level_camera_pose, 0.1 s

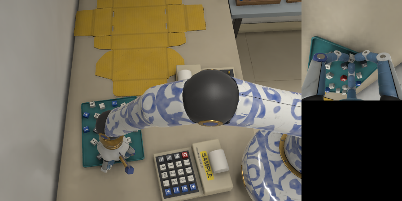R -157 957 313, -11 99 -1, -99 -11 -7, 17, tips 0 -16 132, 15 8 133, -14 8 133. Base. Camera 974, -4 88 48, 100 4 0
R461739328489599499401489493017t500500500i500500500m500500500 B500500500

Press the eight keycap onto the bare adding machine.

R463732330489599499401489493002t500502499i495498497m505498497
